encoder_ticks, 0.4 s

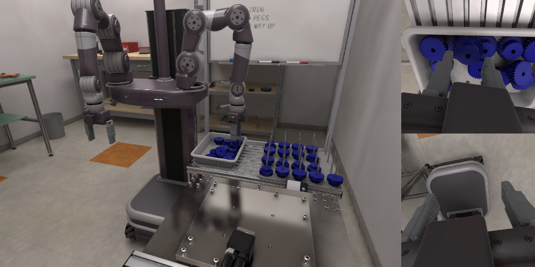R joints -17 18 39 112 0 11 17, 332 -106 131, 0 0 -100, 0 -100 0, 94. L joints 99 12 61 112 0 -5 -20, 27 392 79, 0 0 -100, 98 -19 0, 44. Torso joints 577. Base. Camera 1045 582 524, -87 -31 -39, -33 94 -2
1857,2253,2493,3327,2050,2168,2237,94,3179,2179,2745,3325,2044,1990,1823,44,577,0,0,2048

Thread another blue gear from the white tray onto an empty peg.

1857,2253,2493,3326,2048,2168,2239,94,3178,2238,2774,3272,2046,1951,1822,44,577,0,0,2048
